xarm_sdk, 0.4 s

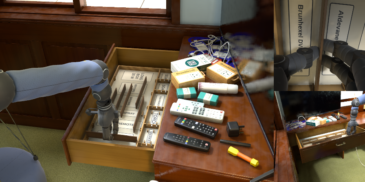R 738 -327 738, 3 10 -99, 29 95 10, 0, tips 0 -9 176, 15 10 178, -15 10 178. Base. Camera 807 -1457 1823, 4 79 -61, 99 -10 -7
arm.set_servo_cartesian([738.1, -326.6, 737.6, 174.1, 0.0, 162.8])
arm.set_gripper_position(0)
arm.move_thumb(0.0, -9.2, 175.9)
arm.move_index(15.2, 10.5, 177.6)
arm.move_middle(-15.2, 9.8, 177.8)
base.move(0.0, 0.0, 0.0)

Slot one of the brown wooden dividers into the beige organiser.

arm.set_servo_cartesian([738.0, -326.5, 728.4, 174.3, 0.6, 162.8])
arm.move_thumb(0.0, 27.6, 151.1)
arm.move_index(15.2, -20.3, 160.6)
arm.move_middle(-15.2, -20.4, 160.6)
